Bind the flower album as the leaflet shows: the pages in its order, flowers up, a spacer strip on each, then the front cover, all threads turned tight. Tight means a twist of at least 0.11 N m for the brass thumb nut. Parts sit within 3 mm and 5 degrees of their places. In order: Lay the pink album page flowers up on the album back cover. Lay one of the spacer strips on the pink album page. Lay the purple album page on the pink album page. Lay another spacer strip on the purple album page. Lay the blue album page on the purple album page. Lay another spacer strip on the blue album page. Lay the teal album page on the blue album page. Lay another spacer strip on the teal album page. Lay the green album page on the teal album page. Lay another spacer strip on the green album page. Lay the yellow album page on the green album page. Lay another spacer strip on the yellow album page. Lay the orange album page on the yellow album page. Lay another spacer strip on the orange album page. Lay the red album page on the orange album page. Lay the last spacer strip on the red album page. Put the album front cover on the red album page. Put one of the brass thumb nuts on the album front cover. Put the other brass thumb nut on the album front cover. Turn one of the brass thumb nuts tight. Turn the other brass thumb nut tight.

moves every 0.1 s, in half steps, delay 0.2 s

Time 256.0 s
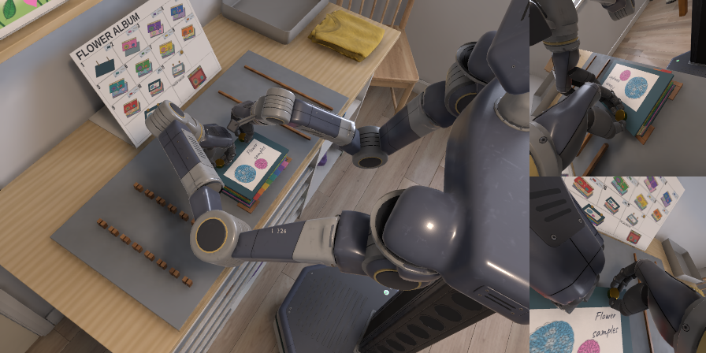C556 R502712427499600500446500584016t513529625i525561626m506561625r490543556l478542551e586699410 L487712403500600501415500448017t514469624i524437625m506437625r490457556l478458551e496661323

hold
hold
hold
L502498499500500500500
Rt507517495
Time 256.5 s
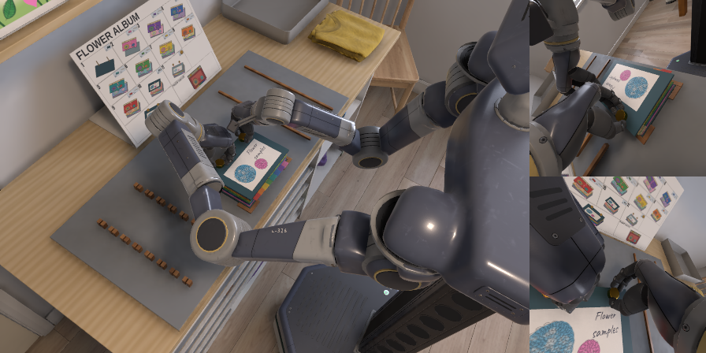C556 R502712427499600500446500584016t514529625i525561626m506561625r490543556l478542551e585699409 L487712403500600501415500448017t515469624i524436625m507437625r490457556l478458551e496661324

hold
R499500498
Rt505516495i498491497m500496498 Lt502488496
R499500498500498500500t502507498i499496499m500498499 L503498498500498500500t501495499i499503500m500503499
R499500498500496500500t500499500i500501500m500501500 L504498495497496499500t500501500i500499500m500499500
